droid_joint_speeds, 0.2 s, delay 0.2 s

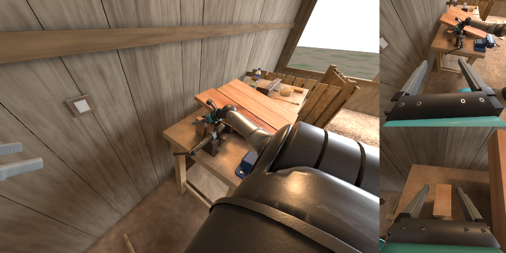R joints 0 50 17 67 -100 44 -44, 452 -556 100, 79 0 -62, 0 -100 1, 70. L joints 45 40 -17 124 -85 82 -8, 371 36 392, 20 -83 -51, -96 -28 8, 80. Torso joints 389. Camera 68 -63 568, 52 -56 -64, -73 -68 0

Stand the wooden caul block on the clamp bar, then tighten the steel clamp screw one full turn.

[0.05, 0.01, -0.01, -0.08, 0.07, 0.04, -0.13, 0.63, 0.00, 0.00, 0.00, 0.00, 0.00, 0.00, 0.00, 0.00, 0.000]
